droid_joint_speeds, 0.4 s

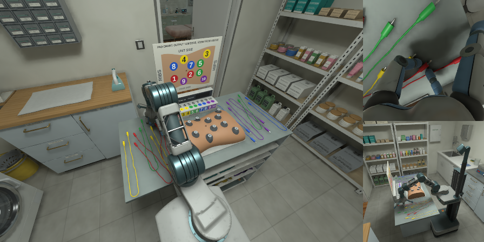R joints -11 7 40 83 0 57 86, 676 59 898, 0 0 -100, 12 -99 0, 19, tips 0 -19 158, 124 0 138, 0 19 158, -124 0 138. Torso joints 596. Base. Camera 15 132 1570, 65 -27 -71, -38 -93 0

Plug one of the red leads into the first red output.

[0.00, 0.00, 0.01, 0.00, 0.00, -0.01, 0.00, 0.97, 0.000, 0.019, 0.001, 0.000, 0.000, 0.000, 0.000, -0.017, 0.000, 0.000, 0.000, 0.000, 0.000, 0.000, 0.000, 0.000]
